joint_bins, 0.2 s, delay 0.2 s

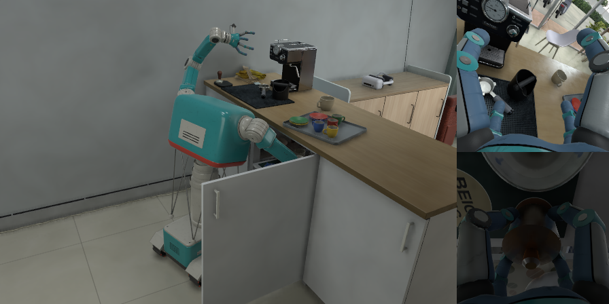R joints 47 31 37 66 5 -108 30, 517 -576 522, 1 -1 -100, 48 -88 1, 48, tips 0 -30 123, 31 0 123, 0 31 123, -32 0 123. L joints 115 68 -27 108 -103 82 30, 491 163 1179, 84 -48 -24, 10 -31 95, 120, tips 0 67 123, 66 0 123, 0 -66 123, -67 0 123. Torso joints 158. Base. Camera -1303 -1449 1618, 64 63 -43, 71 -70 3

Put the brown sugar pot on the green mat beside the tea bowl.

128 128 128 126 128 130 128 66 128 128 128 128 128 127 128 128 128 128 128 128 128 128 128 128 128 128 128 242 128 128 128 128 128 128 128 128 128 128 128 128 128 128 128 128
